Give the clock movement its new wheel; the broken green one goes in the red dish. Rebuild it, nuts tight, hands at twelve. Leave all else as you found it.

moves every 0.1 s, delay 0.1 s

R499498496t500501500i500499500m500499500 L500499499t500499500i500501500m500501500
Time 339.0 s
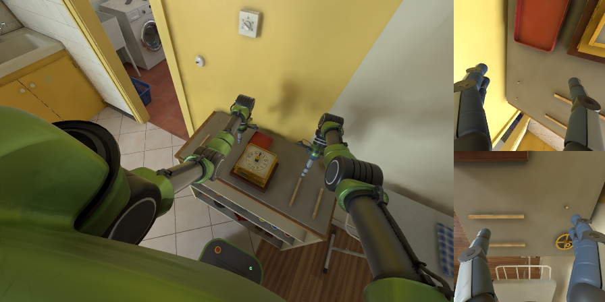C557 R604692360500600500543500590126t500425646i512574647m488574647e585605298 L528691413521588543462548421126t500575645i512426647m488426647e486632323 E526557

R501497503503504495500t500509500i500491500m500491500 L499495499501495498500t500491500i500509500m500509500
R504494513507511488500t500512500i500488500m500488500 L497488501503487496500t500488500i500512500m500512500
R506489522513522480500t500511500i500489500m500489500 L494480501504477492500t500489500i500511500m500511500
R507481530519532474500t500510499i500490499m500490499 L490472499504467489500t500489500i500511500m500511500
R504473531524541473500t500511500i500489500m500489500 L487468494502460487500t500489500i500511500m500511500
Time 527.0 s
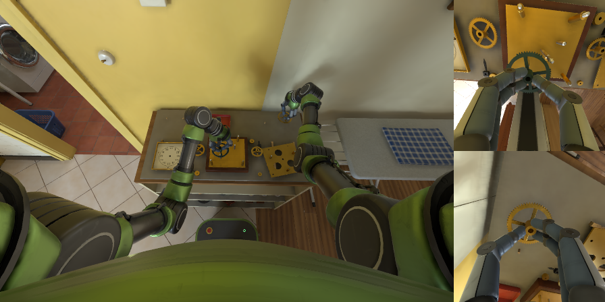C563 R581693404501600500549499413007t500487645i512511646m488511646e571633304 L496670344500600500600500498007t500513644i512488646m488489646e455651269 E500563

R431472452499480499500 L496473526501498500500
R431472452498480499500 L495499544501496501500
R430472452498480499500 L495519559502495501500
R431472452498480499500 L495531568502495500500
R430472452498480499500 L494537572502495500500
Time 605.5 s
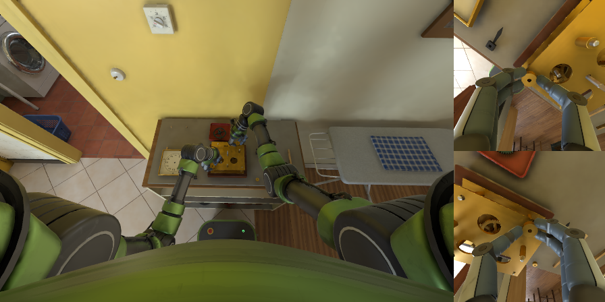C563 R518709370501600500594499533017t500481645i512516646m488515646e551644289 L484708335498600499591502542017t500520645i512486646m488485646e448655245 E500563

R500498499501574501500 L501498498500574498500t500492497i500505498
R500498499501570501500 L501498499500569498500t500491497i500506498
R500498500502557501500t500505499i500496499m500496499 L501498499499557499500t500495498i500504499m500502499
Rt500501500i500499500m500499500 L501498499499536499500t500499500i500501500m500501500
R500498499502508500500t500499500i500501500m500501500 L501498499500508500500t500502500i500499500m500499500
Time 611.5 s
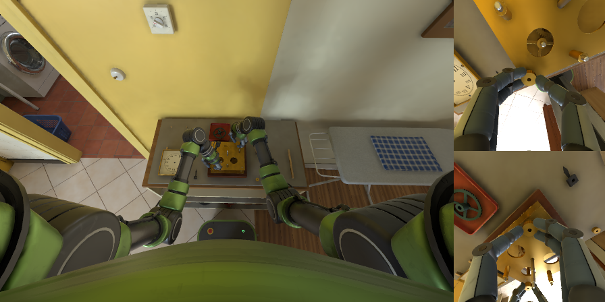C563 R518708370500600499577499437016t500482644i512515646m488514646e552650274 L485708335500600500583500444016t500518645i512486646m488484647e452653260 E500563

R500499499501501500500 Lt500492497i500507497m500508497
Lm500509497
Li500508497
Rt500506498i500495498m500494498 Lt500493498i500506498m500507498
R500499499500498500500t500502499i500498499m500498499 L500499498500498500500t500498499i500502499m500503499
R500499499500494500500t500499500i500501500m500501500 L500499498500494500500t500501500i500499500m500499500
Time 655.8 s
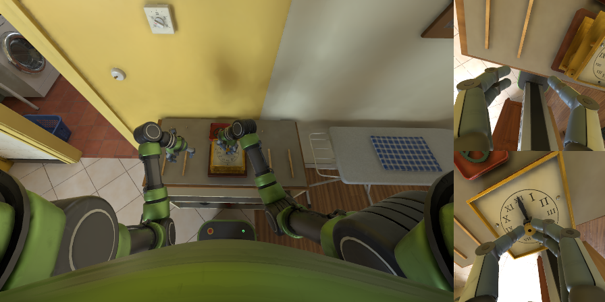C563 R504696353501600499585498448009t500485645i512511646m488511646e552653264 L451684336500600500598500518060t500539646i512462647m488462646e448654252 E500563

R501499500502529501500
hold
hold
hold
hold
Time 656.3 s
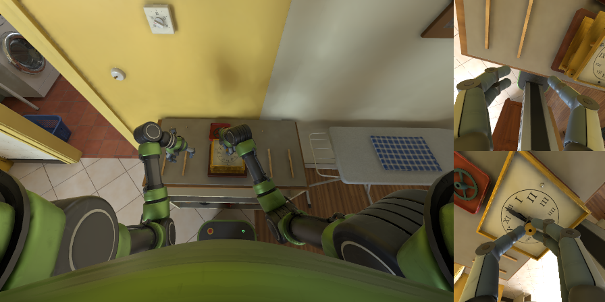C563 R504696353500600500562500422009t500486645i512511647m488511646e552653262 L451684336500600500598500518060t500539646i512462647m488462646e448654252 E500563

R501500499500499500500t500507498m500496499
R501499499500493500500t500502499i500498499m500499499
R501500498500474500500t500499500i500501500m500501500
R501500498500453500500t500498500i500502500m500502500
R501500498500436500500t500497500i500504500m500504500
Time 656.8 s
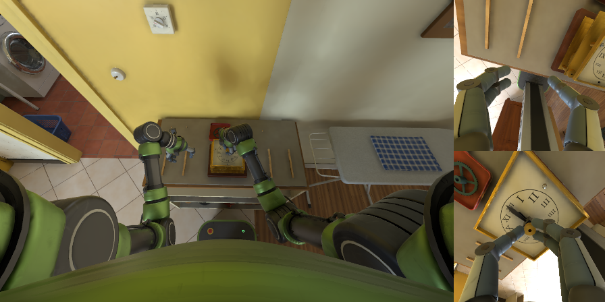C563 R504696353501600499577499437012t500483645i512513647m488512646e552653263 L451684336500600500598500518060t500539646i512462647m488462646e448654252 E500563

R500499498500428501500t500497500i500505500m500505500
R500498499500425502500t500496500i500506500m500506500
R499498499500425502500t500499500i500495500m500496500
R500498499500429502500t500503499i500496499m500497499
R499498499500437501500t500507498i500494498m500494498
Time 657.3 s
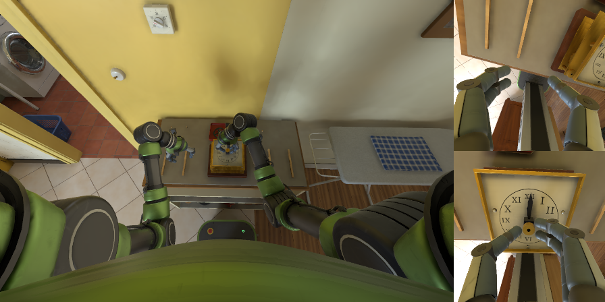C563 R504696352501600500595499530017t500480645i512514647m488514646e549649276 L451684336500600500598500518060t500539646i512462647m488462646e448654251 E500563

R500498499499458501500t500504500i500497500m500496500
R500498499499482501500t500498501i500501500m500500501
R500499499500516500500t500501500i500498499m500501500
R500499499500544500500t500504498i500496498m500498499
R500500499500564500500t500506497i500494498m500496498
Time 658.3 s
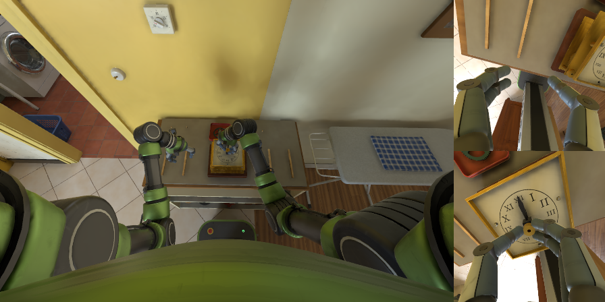C563 R505696353501600498587498451012t500483644i512511646m488512645e552652265 L451684336500600500598500518060t500539646i512462647m488462646e448654251 E500563

R500498500502542501500t500501500i500499500m500499500
R500498500502518501500t500499500i500501500m500501500
R501499499501484500500t500497500i500503500m500502500
R500499499501456500500t500497500m500503500
R500499499500437500500i500502500m500502500
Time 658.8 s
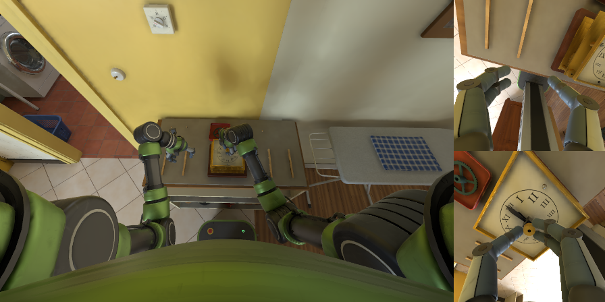C563 R504696353501600499578499437016t500481644i512514646m488514646e552653263 L451684336500600500598500518060t500539646i512462647m488462646e448654252 E500563

R499499499500428501500i500504500m500504500
R499499499500425501500t500500501i500504501m500504501
R499499499500425502500t500502501i500497501m500497501
R500498499500429502500t500509501i500497501m500497501
R500498499500437502500t500505500i500495500m500495500
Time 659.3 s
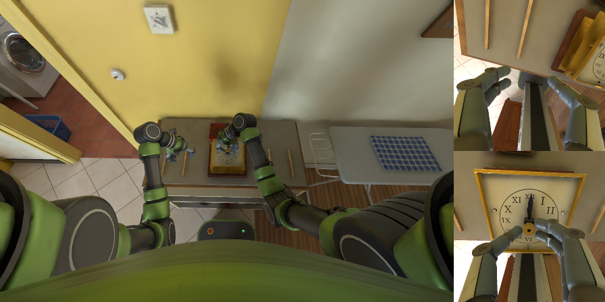C563 R504696352501600500595499530015t500482646i512514647m488515647e549649276 L451684336500600500598500518060t500539646i512462647m488462646e448654251 E500563

R500498498499458501500i500496500m500496500
R501499498499483500500t500503498i500497499m500498499
R501499499500516500500t500506497i500495498m500496498
R501499499500544500500
R501499499500563500500t500506498i500495498m500496499
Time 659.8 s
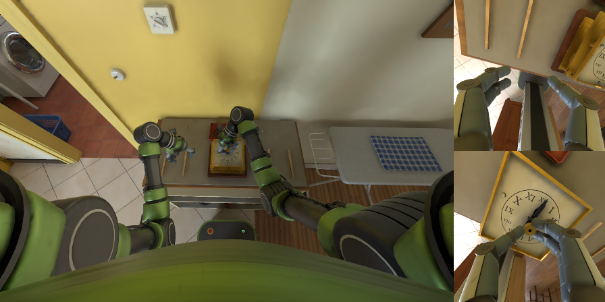C563 R504696352501600500589500546010t500484645i512512646m488512646e548648278 L451684336500600500598500518060t500539646i512462647m488462646e448654251 E500563

R501499499500572500500t500506498m500496499
R501499500501576500500t500507498i500495498
R501499500501576501500t500508497m500496498
R501498500502571501500t500509497i500495498
R501498500502562501500t500507498i500496499m500497499
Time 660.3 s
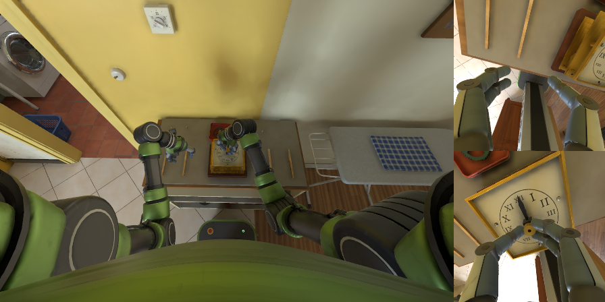C563 R505696352501600499591498459009t500484645i512511646m488510646e551652267 L451684336500600500598500518060t500539646i512462647m488462646e448654251 E500563

R501498500502542501500t500502499i500499500m500499500
R501498500502518501500t500499500i500501500m500501500
R501499499501485500500t500498500i500502500m500502500
R500499499500456500500t500497500i500504500m500503500
R500499499500437500500t500496500i500505500m500504500
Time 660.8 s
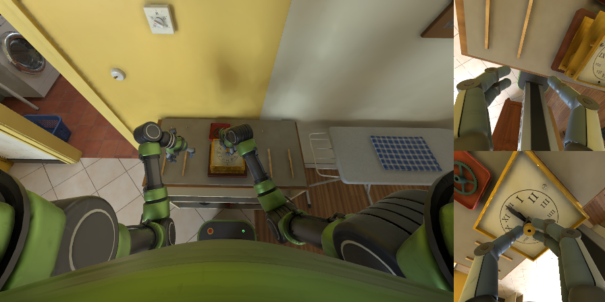C563 R504696353501600500573499431013t500482646i512513646m488512646e552653262 L451684336500600500598500518060t500539646i512462647m488462646e448654252 E500563

R500499499500428501500m500504500
R499499499500425502500t500498500
R499498499500425502500t500504500i500496500m500497500
R499498499500429502500t500505500
R500498499500437502500t500505500i500495500
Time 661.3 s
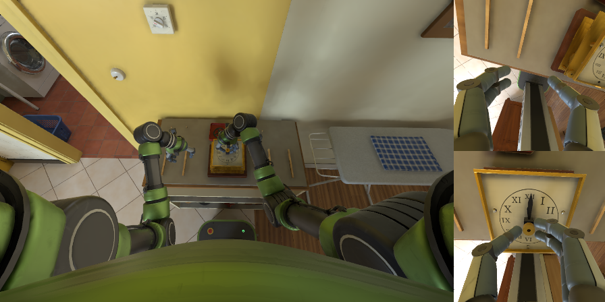C563 R504696352501600500595499530015t500481646i512514647m488514646e549649276 L451684336500600500598500518060t500539646i512462647m488462646e448654251 E500563

R500498498499458501500m500497500
R500499498499483501500t500503499i500498499m500499500
R500499499500516500500t500505498i500496498m500497499
R500499499500544500500
R501499499500563500500t500505498i500495498m500496498
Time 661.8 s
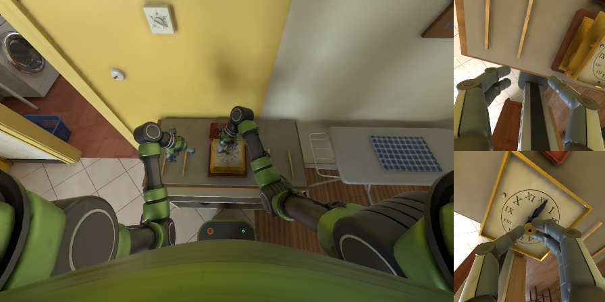C563 R504696352500600500589500546011t500484645i512512646m488512646e548648278 L451684336500600500598500518060t500539646i512462647m488462646e448654251 E500563

R501499499500572500500
R501499500500575500500t500506498i500495499m500496499
R501499500501575500500t500507497m500496499
R501499500502571501500t500508497i500495498m500496499
R501499500502563501500t500506498i500496499m500497499
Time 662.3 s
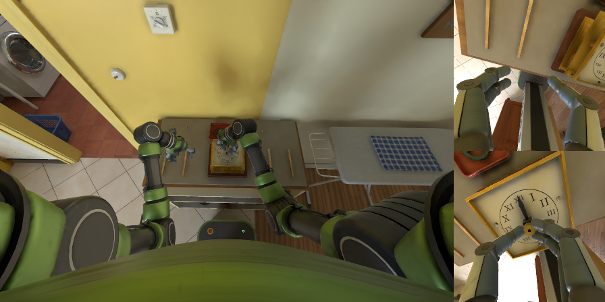C563 R505696352501600498587498451010t500484645i512511646m488510646e552652265 L451684336500600500598500518060t500539646i512462647m488462646e448654251 E500563

R501499500502542501500t500502500i500499500m500499500
R500499500502518501500t500499500i500501500m500501500
R501499499501484500500t500498500i500502500m500502500
R500499499501456500500t500497500i500504500m500504500
R500499499500437500500t500496500i500504500m500504500
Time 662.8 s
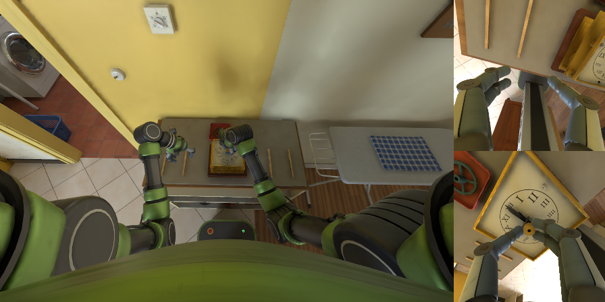C563 R504696353500600499573499431013t500482645i512513646m488512646e552653262 L451684336500600500598500518060t500539646i512462647m488462646e448654252 E500563

R500499499500428501500
R499498499500425501500
R499498499500425502500t500504500i500496500m500497501
R499498499500429502500
R500498499500437502500t500505500i500495500m500496500
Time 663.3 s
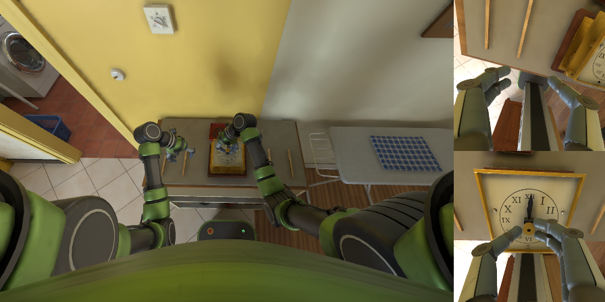C563 R504696352501600500595499530015t500481645i512513647m488514647e549649276 L451684336500600500598500518060t500539646i512462647m488462646e448654251 E500563

R500498499499458501500t500505500m500497500
R500499498499483500500t500502499i500497499m500498499
R500499498500516500500t500505498i500495498m500496498
R500500499500544500500t500507496i500493496m500493497
R501499499500563500500t500507497i500493497
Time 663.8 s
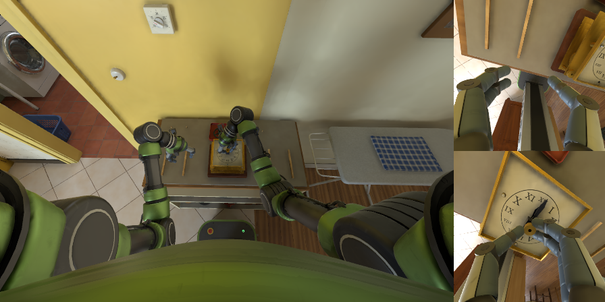C563 R504696352501600500589499546010t500484645i512512646m488512646e548648278 L451684336500600500598500518060t500539646i512462647m488462646e448654251 E500563

R501499499500572500500t500506498i500494498m500494498
R501499500501575501500t500507498
R500499500501575501500i500494498
R500498500502571501500t500508497
R500498500502563501500
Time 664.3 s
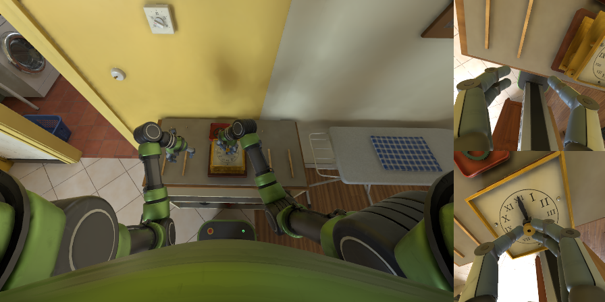C563 R504696353501600498587498451010t500484645i512511646m488510646e552652265 L451684336500600500598500518060t500539646i512462647m488462646e448654251 E500563

R500498500502544501500
hold
Rt500505499i500497499m500497499
hold
Ri500496499
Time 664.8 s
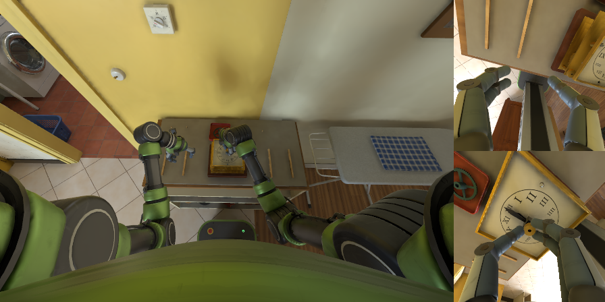C563 R504696353500600500562500422010t500484645i512511646m488511646e552653262 L451684336500600500598500518060t500539646i512462647m488462646e448654252 E500563

hold
Rt500504499i500497499
R501499500500499500500t500501500i500499500m500499500
R501499499500493500500t500499500i500501500m500501500
R501499499500474500500t500498500i500502500m500502500
R501500498500453500500t500496500i500503500m500503500
R500500499500436500500t500496500i500504500m500504500
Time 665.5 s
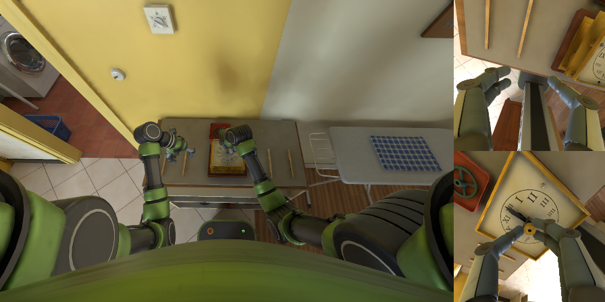C563 R504696353500600500573499431014t500482646i512513647m488513647e552653263 L451684336500600500598500518060t500539646i512462647m488462646e448654252 E500563

R500500499500428501500m500504500
R499498499500425501500
R499498499500425502500t500505500i500495500m500495500
R499498499500429502500m500495500
R500498499500437502500t500505500m500495500
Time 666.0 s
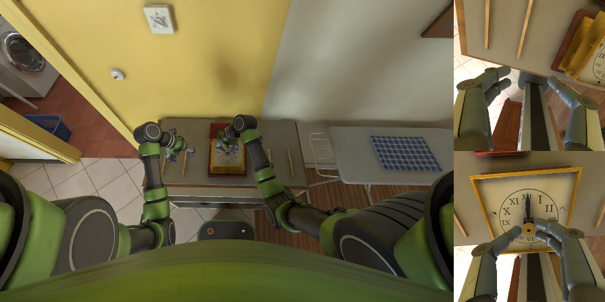C563 R504696352501600500598499521016t500481646i512514647m488515647e549649276 L451684336500600500598500518060t500539646i512462647m488462646e448654251 E500563

R500498498499458501500t500501499i500499499m500499499
R500499498499482500500t500504498i500496498m500497499
R500499499500516500500t500507497i500493497m500495498
R500499499500544500500t500508497i500491497m500494498
R501499499500564500500
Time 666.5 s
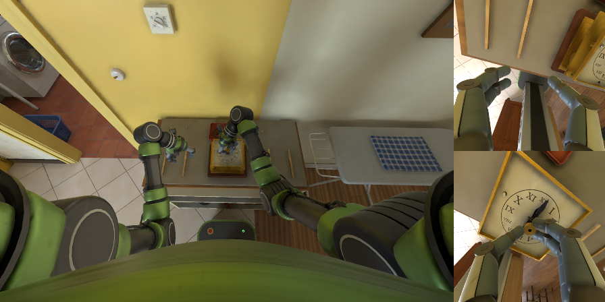C563 R504696352500600500585500552011t500484645i512512647m488512646e548648278 L451684336500600500598500518060t500539646i512462647m488462646e448654251 E500563

R501499499500572500500
R501499500500575500500i500494498
R501499500501575501500
R501499500502571501500
R501498500502562501500t500506498i500496498m500497498
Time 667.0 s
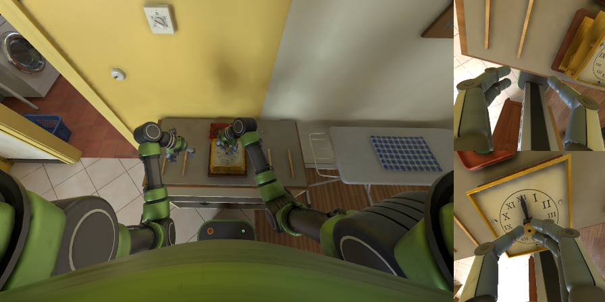C563 R505696352501600498595498468009t500484645i512511646m488510646e551652268 L451684336500600500598500518060t500539646i512462647m488462646e448654251 E500563

R500498500502542501500t500502500i500499500m500499500
R500499500502518501500t500499500i500501500m500501500
R500499499501484500500t500498500i500502500m500502500
R500499498500456500500t500496500i500504500m500503500
R500499499500437500500t500496500i500504500m500504500
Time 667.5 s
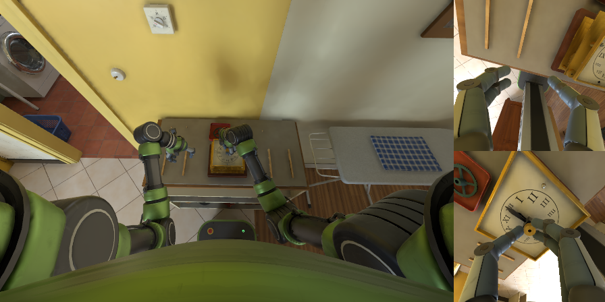C563 R504696353500600500569500427012t500483645i512512647m488512646e552653262 L451684336500600500598500518060t500539646i512462647m488462646e448654252 E500563

R500499499500428501500
R500499499501425501500i500503500m500503500
R500499499500425502500t500504500i500495500m500496500
R500498499500429502500t500510500i500495500
R499498499499437501500t500504500i500495500
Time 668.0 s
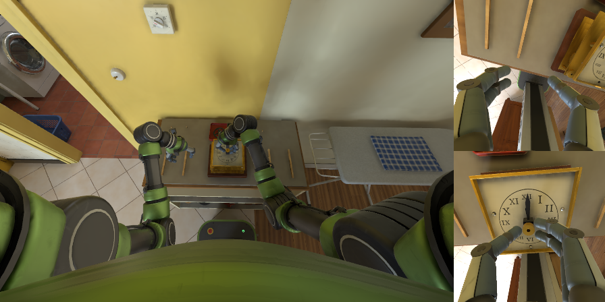C563 R505696352501600500599499511019t500480645i512515647m488516646e550650273 L451684336500600500598500518060t500539646i512462647m488462646e448654251 E500563

R500498498500458501500t500500499i500499500m500500499
R500499498500483501500t500502498i500496498m500499499
R500499499500516500500t500506497i500494497m500496498
R500499499500544500500t500504499i500495498m500497499
R501499499500563500500m500497499
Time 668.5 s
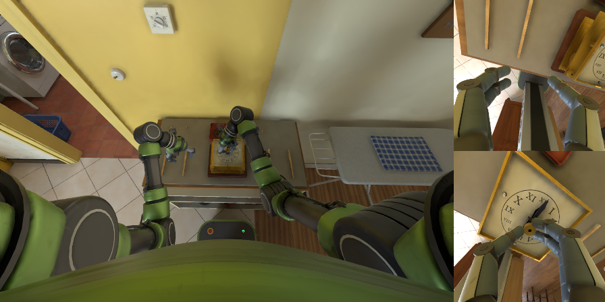C563 R504696352500600500585500552010t500484644i512512646m488512646e548648278 L451684336500600500598500518060t500539646i512462647m488462646e448654251 E500563

R501499499500572500500
R501499500500575501500t500505498m500497499
R500499500501575501500t500506498m500497499
R500499500501571501500t500507497i500496498m500497499
R500498500502562501500t500505498i500497498
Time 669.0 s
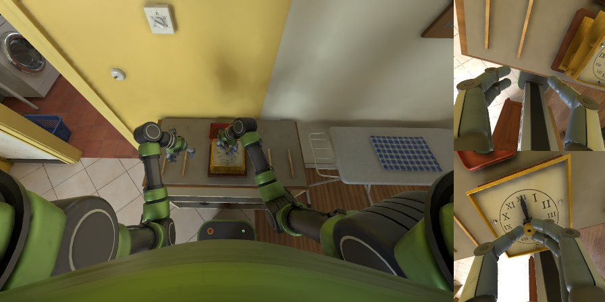C563 R505696352501600499595498468010t500484644i512511646m488511645e551652268 L451684336500600500598500518060t500539646i512462647m488462646e448654251 E500563

R500498500502542501500t500501500i500499500m500499500
R501498500502518501500t500499500i500501500m500501500
R501499499501484500500t500497500i500502500m500502500
R501499499501456500500t500496500i500503500m500503500
R500499499500437500500i500503500m500503500
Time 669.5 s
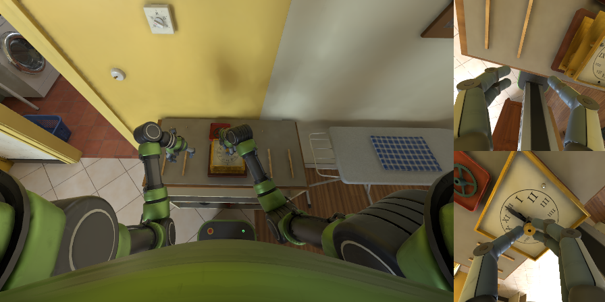C563 R504696353500600499573499431014t500482644i512513646m488512646e552653263 L451684336500600500598500518060t500539646i512462647m488462646e448654252 E500563

R499499499500428501500
R499499499500425501500
R499499499500425502500t500502501i500496500m500498501
R500498499500429502500t500509501m500497501
R500498499500437502500
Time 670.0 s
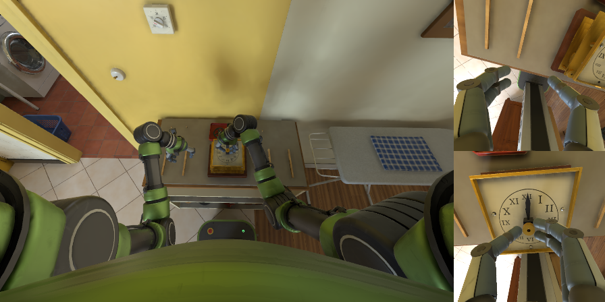C563 R504696352501600500598499521016t500480645i512513646m488514646e549649276 L451684336500600500598500518060t500539646i512462647m488462646e448654251 E500563

R500498498500458501500t500501500i500499500m500499500
R500499498499483500500t500502498i500496498m500498499
R501499499499516500500t500505497i500493497m500495498
R500499499500544500500t500506497i500492497
R500499499500563500500t500507497m500494498
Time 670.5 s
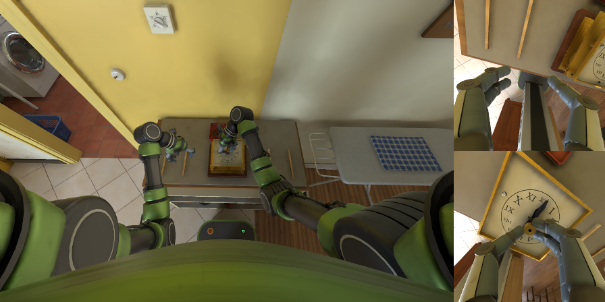C563 R504696352500600500582500557012t500484645i512513647m488512646e547647280 L451684336500600500598500518060t500539646i512462647m488462646e448654251 E500563

R500499499500572500500
R501499500501575501500t500508497i500493498
R501499500501575501500
R501498500502571501500m500497499
R501498500502562501500t500506498i500495498m500498499
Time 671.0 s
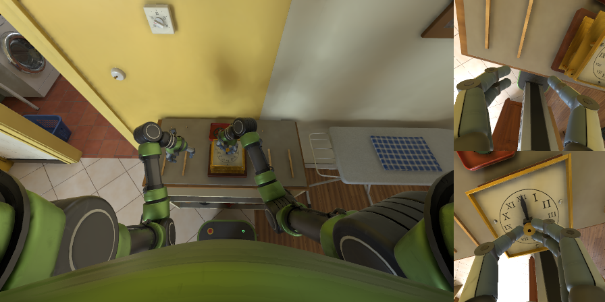C563 R505696352501600499591499459010t500484645i512511646m488510646e552652265 L451684336500600500598500518060t500539646i512462647m488462646e448654252 E500563

R500498500502542501500t500502500i500499500m500499500
R500498500502517501500t500499500i500502500m500501500
R500499499501484500500t500498500i500503500m500502500
R500499499500456500500t500496500i500504500m500503500
R500500499500437500500t500496500i500504500m500503500
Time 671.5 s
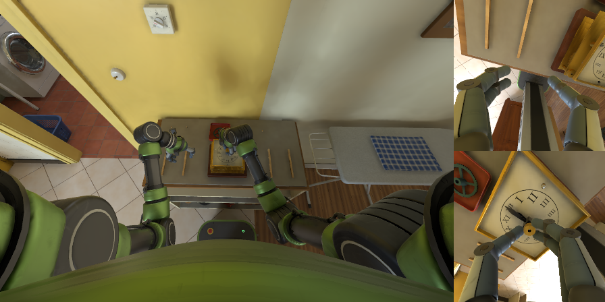C563 R504696353500600500573500431014t500482645i512513646m488512646e552653263 L451684336500600500598500518060t500539646i512462647m488462646e448654252 E500563

R500499499500428500500
R500499499500425501500t500499500i500504500m500504500
R499498499500425502500t500504500i500496500m500496500
R499498499500429502500t500510500
R499498499500437502500t500505500
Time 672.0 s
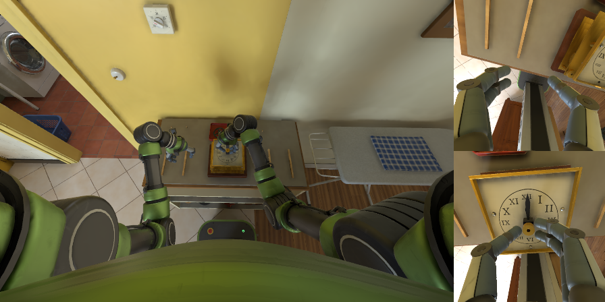C563 R504696352502600500599499511019t500479645i512516646m488516646e550650273 L451684336500600500598500518060t500539646i512462647m488462646e448654251 E500563

R500498498499458501500t500500499i500499500m500499500
R501499498499483500500t500502498i500497499m500498499
R501499499500516500500t500505497i500495498m500496498
R500499499500544500500t500507497i500494497m500495497
R500499499500563500500t500506498m500495498
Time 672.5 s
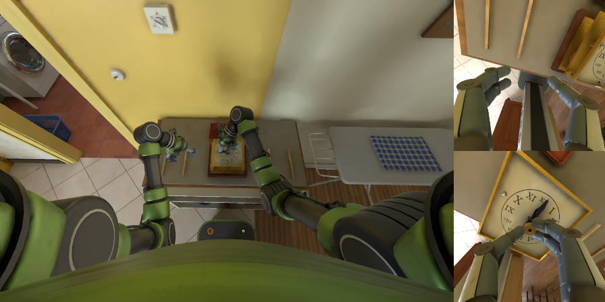C563 R504696352500600500585500552010t500484644i512512646m488511646e548648278 L451684336500600500598500518060t500539646i512462647m488462646e448654251 E500563

R500499500500572500500t500506498i500495498
R501499500501575501500
R501499500501575501500i500496499
R501498500502571501500
R501498500502563501500
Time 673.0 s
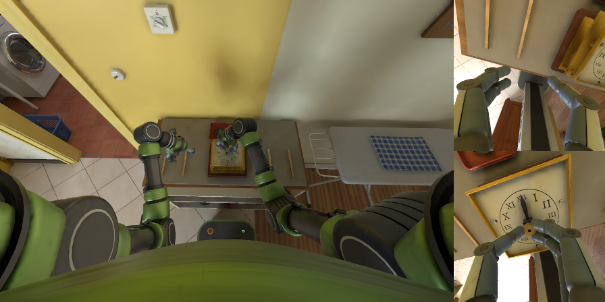C563 R504696352501600499591498459010t500484644i512511646m488510646e552652265 L451684336500600500598500518060t500539646i512462647m488462646e448654252 E500563

R501498500502544501500
hold
R501499500
hold
hold
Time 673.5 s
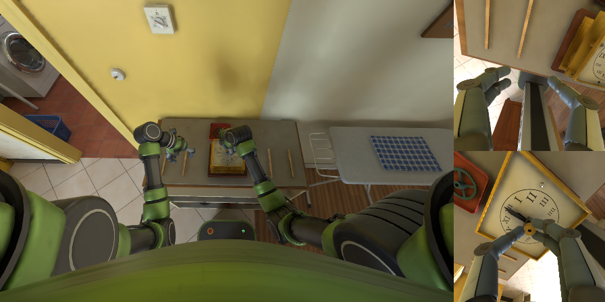C563 R504696353500600500562500422010t500484644i512511646m488511646e552653262 L451684336500600500598500518060t500539646i512462647m488462646e448654252 E500563

hold
R501499500500498500500t500505499i500497499m500497499
R501499500500493500500t500502500i500499500m500499500
R501499499500474500500t500499500i500501500m500501500
R501499498500452499500t500498500i500502500m500502500
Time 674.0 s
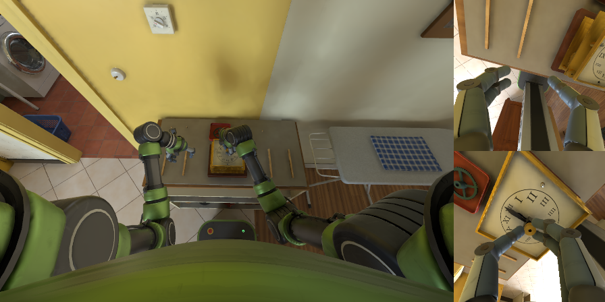C563 R504696353500600500568500426011t500484645i512513647m488511646e552653262 L451684336500600500598500518060t500539646i512462647m488462646e448654252 E500563

R501499498500435500500t500497500i500503500m500503500
R500499499500427501500t500498500i500503500m500503500
R500499499500425501500t500499499
R499498499500425502500t500499500i500496500m500497500
R499498499500429502500t500501500i500498500m500498500
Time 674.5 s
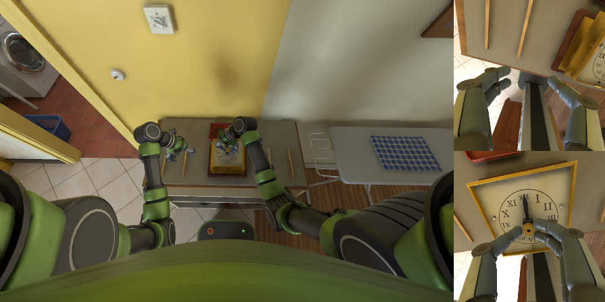C563 R504697352502600500599499511017t500480644i512515646m488514646e550650273 L451684336500600500598500518060t500539646i512462647m488462646e448654251 E500563

R499498499500437502500t500505499i500496499m500496499
R500498499499458501500t500505501i500497500m500498500
R500499498499482500500t500503501i500499500m500501501
R500499499500516500500t500499500i500498499m500499500
R500500499500544500500t500502498i500496498m500496498
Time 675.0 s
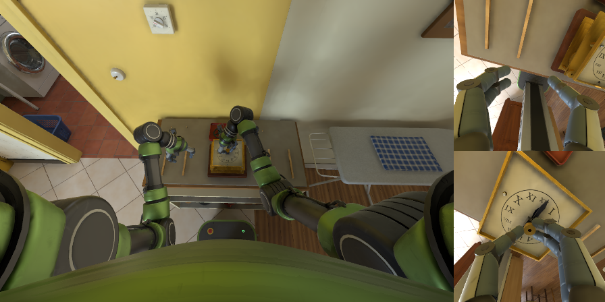C563 R504696352500600500582500557012t500483645i512513647m488512647e547647280 L451684336500600500598500518060t500539646i512462647m488462646e448654251 E500563

R501499499500564500500t500505497i500494497m500493497
R501499499500572500500i500495498
R500499499501575501500t500506498i500495499
R500499500501575501500
R500498500502571501500
